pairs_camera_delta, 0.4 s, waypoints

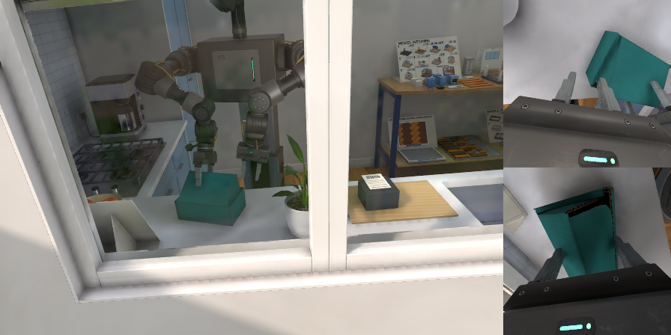R -186 57 1456, -3 100 9, 34 -7 94, 89. L -5 30 1350, -11 88 47, -98 -16 8, 40. Base. Camera 779, -9 -90 -43

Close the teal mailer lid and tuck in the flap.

R: position x=-1 y=+5 z=-4 rotation rx=+0.7 ry=-0.1 rz=+0.0 grip=+6 | L: position x=-29 y=+33 z=-23 rotation rx=+0.2 ry=+5.5 rz=+1.5 | base forward=+0 left=+0 turn_left=+0.0
